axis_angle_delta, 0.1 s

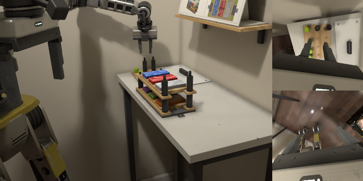R 348 -205 295, 0 0 -100, 0 -100 0, 110. L 225 688 131, -12 29 -95, 95 32 -2, 35. Base. Camera 701 -591 465, -36 86 -37, 93 37 -5

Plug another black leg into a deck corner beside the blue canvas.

right position: 0.0 0.0 0.0
left position: -2.1 3.7 -1.1; rotation: 0.29 -0.07 0.95 5.2
